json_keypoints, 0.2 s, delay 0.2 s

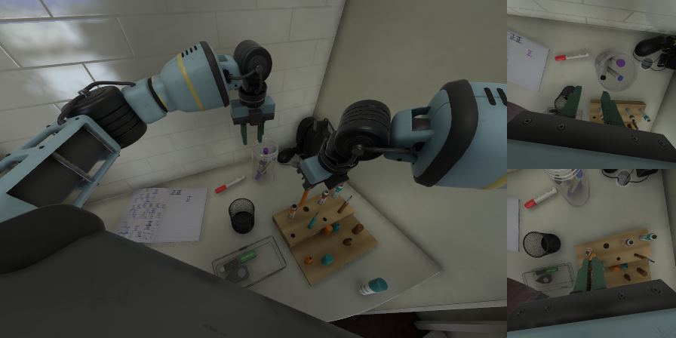R 482 -26 213, 18 17 -97, 68 -73 0, 4. L 577 164 245, 0 0 -100, 55 -84 0, 36. Base. Head 19 48. Camera 184 26 570, 63 22 -74, 32 -95 0
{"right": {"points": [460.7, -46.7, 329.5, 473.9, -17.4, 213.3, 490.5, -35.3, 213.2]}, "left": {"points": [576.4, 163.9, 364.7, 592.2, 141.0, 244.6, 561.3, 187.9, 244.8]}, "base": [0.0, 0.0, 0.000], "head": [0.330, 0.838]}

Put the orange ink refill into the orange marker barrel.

{"right": {"points": [456.0, -29.7, 325.7, 470.3, -0.7, 209.7, 484.2, -15.0, 209.5]}, "left": {"points": [484.2, 193.2, 377.9, 505.0, 175.5, 257.7, 461.4, 210.9, 258.1]}, "base": [-0.2, 0.0, 0.000], "head": [0.327, 0.837]}
